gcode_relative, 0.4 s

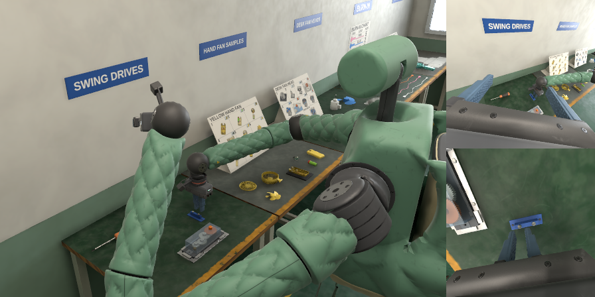R 718 -206 55, 0 0 -100, 98 -22 0, 20. L 629 156 590, 65 -66 -39, -74 -67 -10, 110. Base. Camera 14 1001 1022, 39 -80 -45, -90 -44 0

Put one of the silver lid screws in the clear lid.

T1 G91 G1 X-0.1 Y0.2 Z-2.7
T2 G91 G1 X-0.2 Y0.3 Z0.1
